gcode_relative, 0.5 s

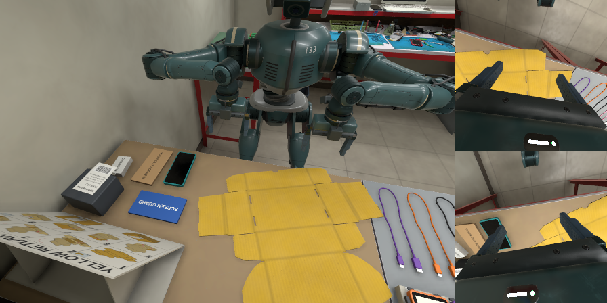R 372 -189 137, 0 0 -100, 0 100 0, 110. L 397 128 118, 0 0 -100, 0 100 0, 110. Base. Camera 934 -76 606, -69 -14 -71, -18 98 -2

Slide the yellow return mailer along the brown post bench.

M100 (base) 36.6 3.7 -4.6
